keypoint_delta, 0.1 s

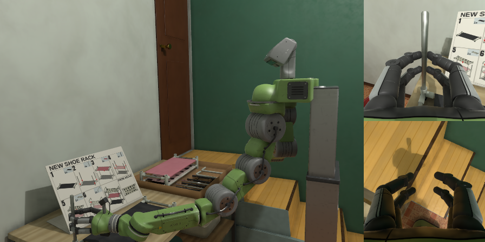R 518 479 1892, 1 83 56, 100 0 -2, 40, tips 18 -28 147, 18 28 147, -18 28 147, -18 -28 147. L -398 464 899, -97 -1 24, 24 0 97, 6, tips 18 10 146, 18 -11 145, -18 -11 146, -18 11 146. Base. Camera 1373, 0 14 99, 100 3 0

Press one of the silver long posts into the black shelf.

R500500500495500500504500500t500500500i500500500m500500500r500500500 L499513500499499495502499506t500466477i500545464m500545465r500455464 B500500500
